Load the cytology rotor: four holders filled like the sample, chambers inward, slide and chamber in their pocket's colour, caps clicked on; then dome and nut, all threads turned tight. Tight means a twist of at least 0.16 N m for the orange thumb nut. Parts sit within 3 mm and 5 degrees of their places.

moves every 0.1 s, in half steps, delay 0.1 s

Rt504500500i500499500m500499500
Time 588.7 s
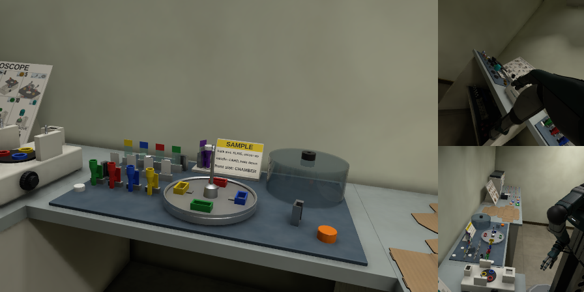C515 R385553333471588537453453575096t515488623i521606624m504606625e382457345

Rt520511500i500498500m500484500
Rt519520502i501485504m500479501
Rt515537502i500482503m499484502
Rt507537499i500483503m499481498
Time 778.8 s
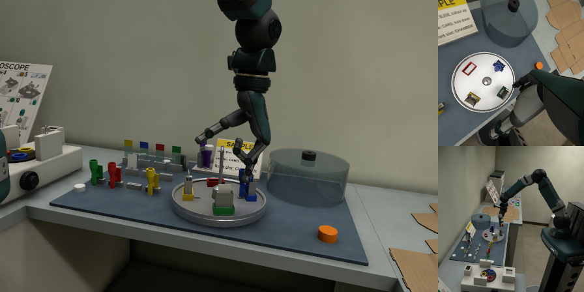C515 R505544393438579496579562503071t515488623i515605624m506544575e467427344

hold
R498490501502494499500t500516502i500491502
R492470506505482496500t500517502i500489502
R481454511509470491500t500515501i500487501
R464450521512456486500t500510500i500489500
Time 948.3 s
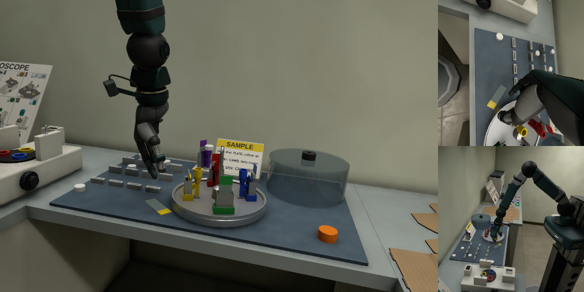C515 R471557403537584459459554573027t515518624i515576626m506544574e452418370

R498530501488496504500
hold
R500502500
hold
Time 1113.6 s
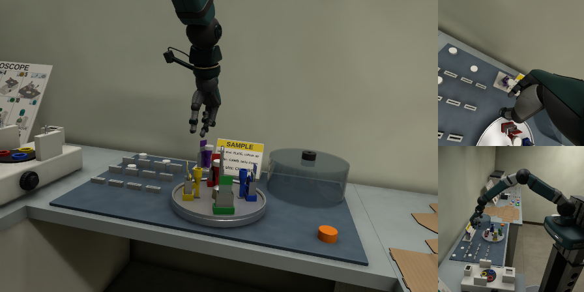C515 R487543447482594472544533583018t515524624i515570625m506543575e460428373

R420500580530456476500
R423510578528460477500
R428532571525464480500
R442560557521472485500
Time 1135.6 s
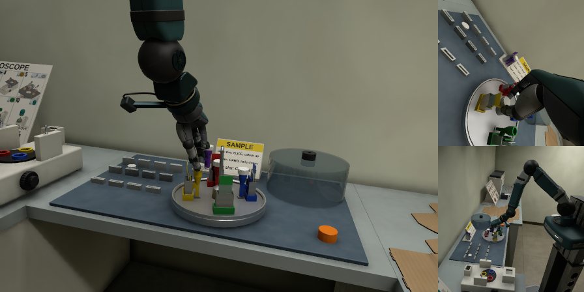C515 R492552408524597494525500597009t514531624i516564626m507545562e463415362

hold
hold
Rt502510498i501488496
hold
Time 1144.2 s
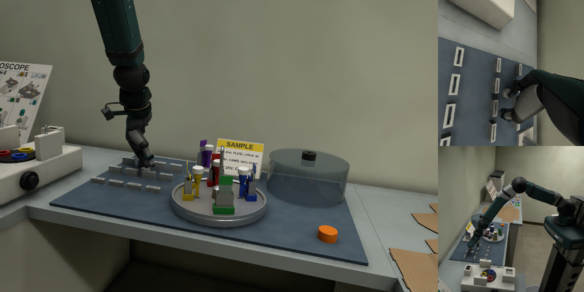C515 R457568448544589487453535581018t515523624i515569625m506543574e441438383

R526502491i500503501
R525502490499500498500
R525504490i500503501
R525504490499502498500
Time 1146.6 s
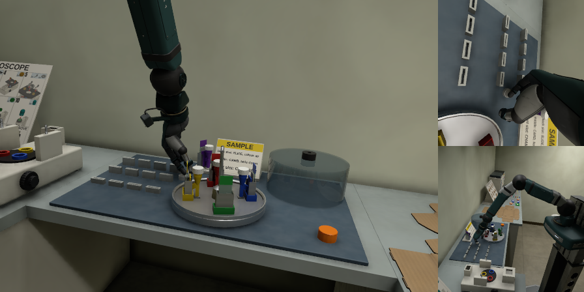C515 R483567439550585485457539581019t515523624i515570625m506543574e455437379

hold
Ri500503501
R502496496498502501500
R503484498501508502500
R503476500506518505500
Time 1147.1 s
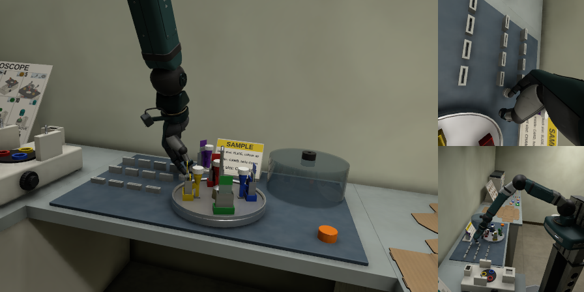C515 R483567439550585485457539581019t515523624i515571626m506543574e455437379

R501478502513534511500i500498499
R501484504516546516500
R500490507518552519500
R501492509522554521500
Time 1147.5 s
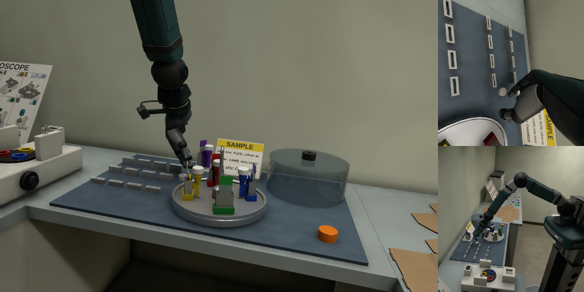C515 R483563439539590482474530592019t515523624i515571626m506543574e455433377

R500494507522554521500
R499496506524552522500
R499500506525552524500
R499500508523550525500
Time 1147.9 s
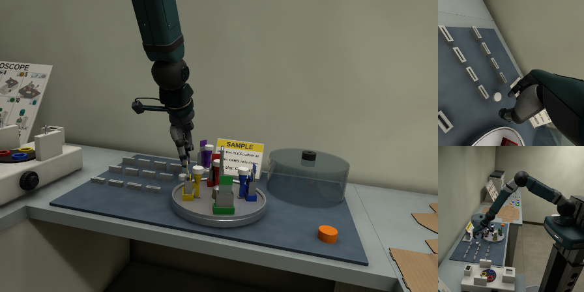C515 R482562441518597486509513599019t515523624i515571625m506543574e456432376

R497502507523548525500
R496506505520538520500
R497516502512526513500
R498516501507514507500
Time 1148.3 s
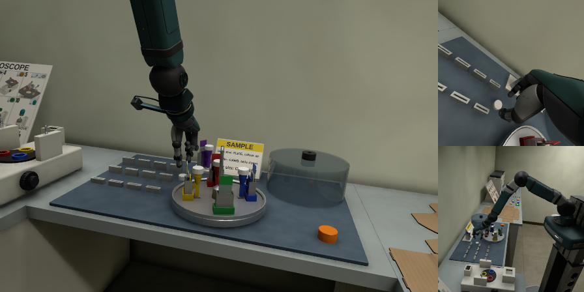C515 R480562443498600499541501591019t515523624i515571625m506543574e457432376

R501508502
hold
R500500500
hold
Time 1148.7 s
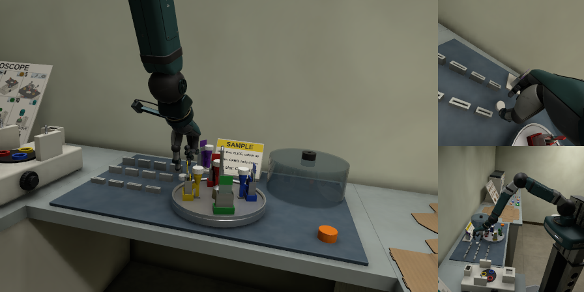C515 R480564444495600503546500589019t515523624i515571625m506543574e457434377

hold
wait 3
R501512502
R502524503
R500530503
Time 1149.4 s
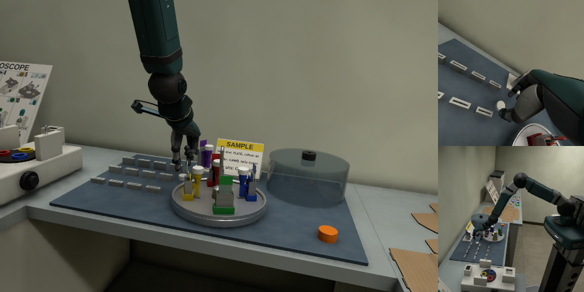C515 R480565444495600503546500589019t515523624i515571625m506543574e458435377

R500528503
R500522500
R502516499
R500508500
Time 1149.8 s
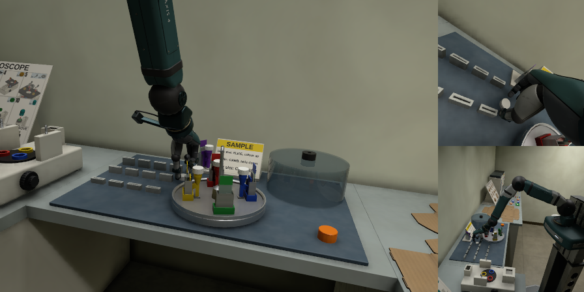C515 R480571444495600503546500589019t515523624i515571625m506543574e458440379

hold
hold
R500500500
Rt500504500i500495500
hold
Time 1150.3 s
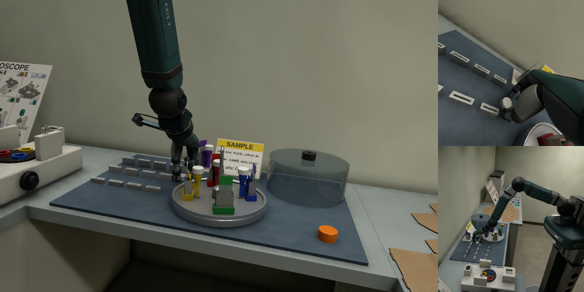C515 R480572444495600503546500589019t515523624i515571625m506543574e458441379

Ri500495500
Rt500503501i500494500
Rt500503501i500494500
Rt500504500i500494500
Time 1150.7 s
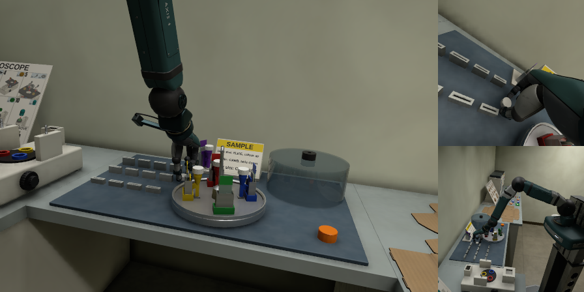C515 R481572444495600503546500589012t515527624i515566626m506543574e458441379

Rt500505500i501493500
Rt500504499i501495499
Rt500507498i501491497m500500498
Rt501511496i502487495m500500497
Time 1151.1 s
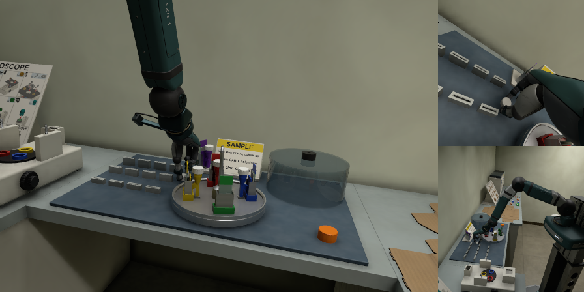C515 R481572444495600503546499589010t515529625i515563627m506543574e458441379

Ri502488496
Rt501513497m500500497
Rt501512497m500500497
Rm500500497
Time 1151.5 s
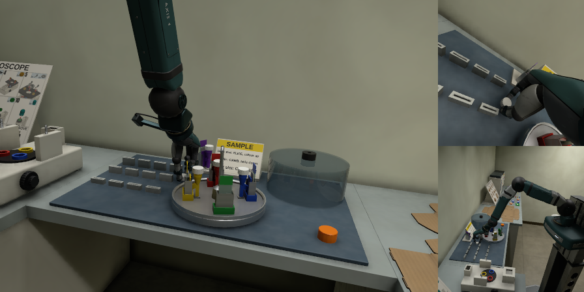C515 R481572444495600503546500589009t515529624i516562625m506544571e458441379

hold
R500498500m500500497
R500482500
R500460500500502500500
R500430497501504502500t502512497i501489497m500500497
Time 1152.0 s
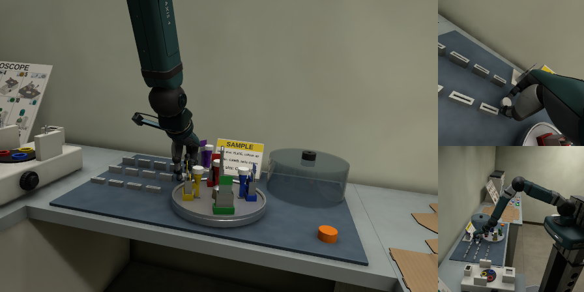C515 R481571444495600503546500589009t515529624i516562625m506544567e458440379

R504410492501506504500
R510398483501510504500
R516396471501512504500m500501498
R524402455501514504500
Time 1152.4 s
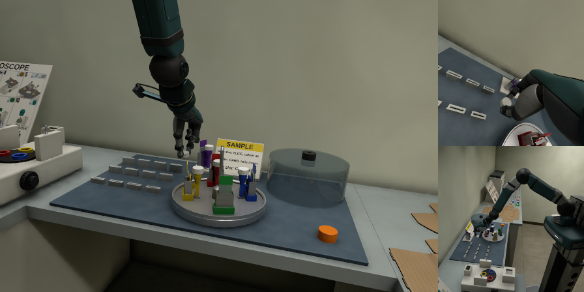C515 R481553442493600504550500587009t515529624i515562626m506544564e457425373

R534416438500514503500
R546444420498516501500
R552470408500518500500
R556488403499518498500
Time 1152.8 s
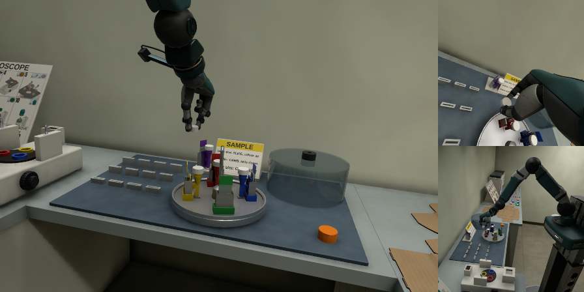C515 R488536430491599506559500581009t515529624i515562626m506545563e457409360

R557498402496518498500
R559506401496518498500
R557516402496516495500
R553534410496514495500
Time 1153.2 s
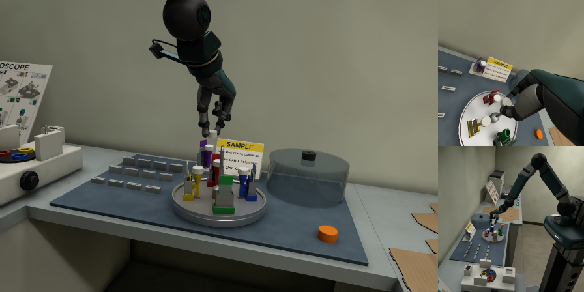C515 R500535409493600506569500572009t515529624i515562626m506545563e462404351

R545552423496512498500
R530556449497510500500
R516550474
R507530490
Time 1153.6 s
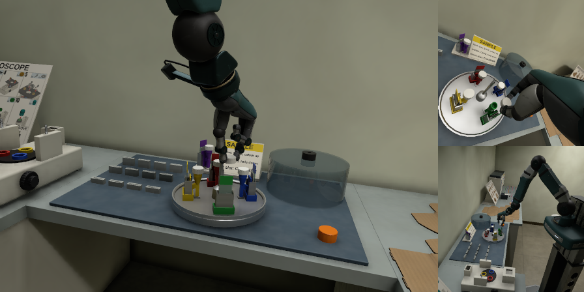C515 R508544394496600505576500565009t515529624i515562626m506545563e471408349

hold
hold
R502500499500500500500
hold
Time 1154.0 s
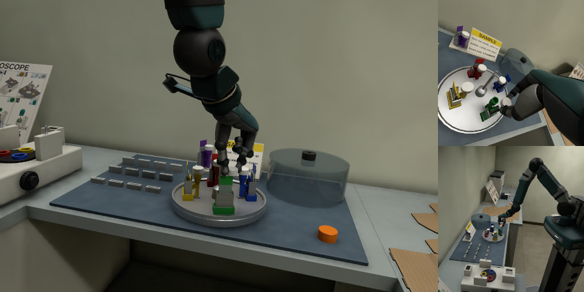C515 R509548393496600504576500565009t515529624i515562626m506545563e473411350

R500500500
hold
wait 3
R495502506
R489506513500498500500
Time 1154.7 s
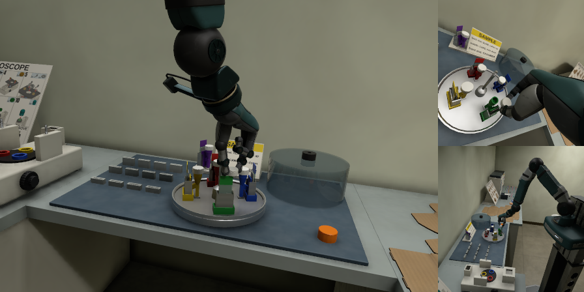C515 R509548393496600504576500565009t515529624i515562626m506545563e473411350

R486508518500496500500
R485510521500494500500
R489514515
R493520507500498500500
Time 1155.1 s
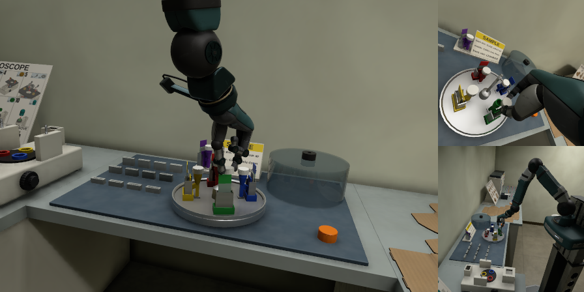C515 R507548396496600504574500567009t514530624i515563626m506545563e472412352

R496520505
R498512501
R500508500
R500508500
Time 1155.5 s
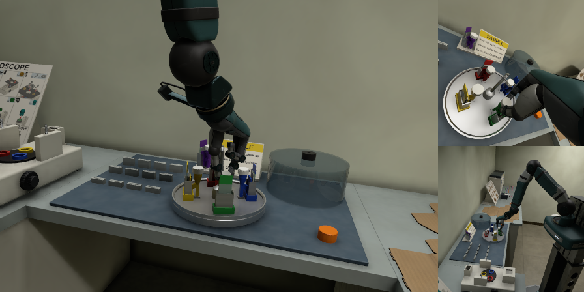C515 R506552397495600504574500568009t516529624i515562626m506545563e473415354

hold
hold
hold
R500500500t501509498i501491497
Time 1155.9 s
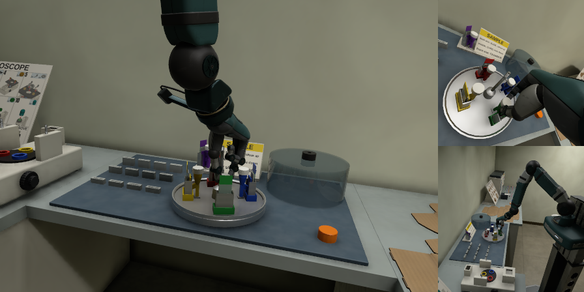C515 R506553397496600504574500568009t516529624i515562626m506545563e473416355

Rt500503499i500497499
Rt500499500i500501500
Rt500497500i500503500
Rt500495500i500505500
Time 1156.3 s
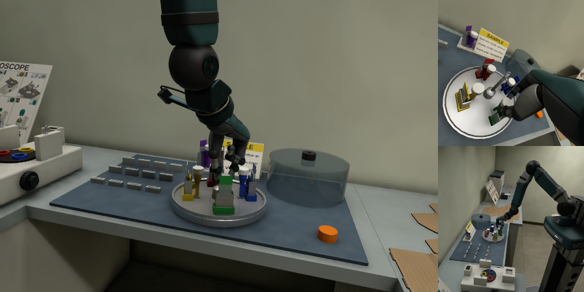C515 R506553397496600504574500568011t515528624i515563626m506545563e474416355

Rt500492500i500509500m500499505
Rt500496500i500507500m500499504
Ri500503500m500500506
Rt500501500m500500506
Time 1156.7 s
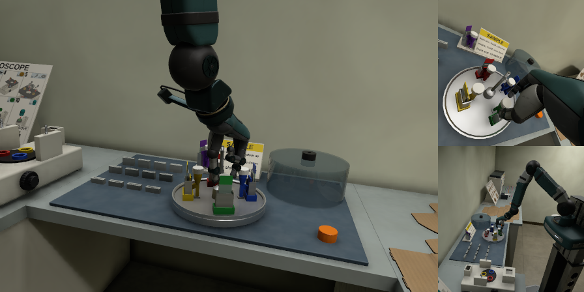C515 R506553397496600504574500568021t515522624i515571626m506544566e474416355

Rm500500506
Rm500500505
Rm500500502
Rm500500502
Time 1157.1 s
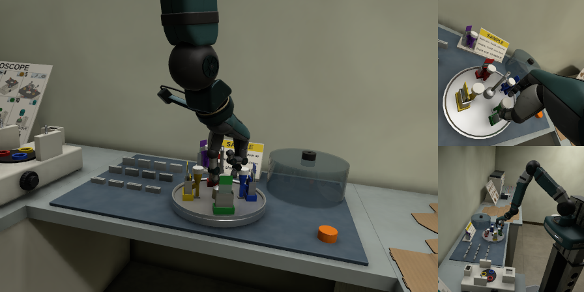C515 R506553397496600504574500568020t515523624i515571626m506544573e474416355

hold
hold
R500488500498500501500t500503499i500495499
R503478500496504508500t500511498i501487497m500500498
R508482504488514521500t500505499i500494499m499500500
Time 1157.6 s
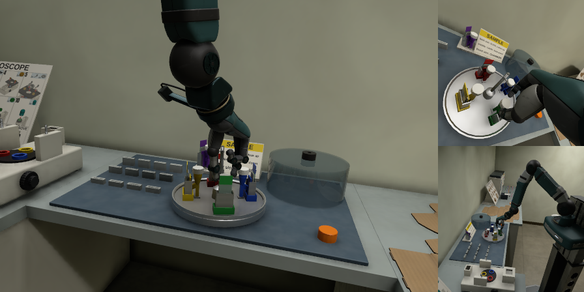C515 R506551397495600504574501567017t515524624i515569625m507544574e473415354

R515494507480522534500t501512497i502488497m500500498
R519504506473528541500t500499501i500501501m500500501
R519506506470532544500t499496501i499505501
R518508504469534542500t499493502
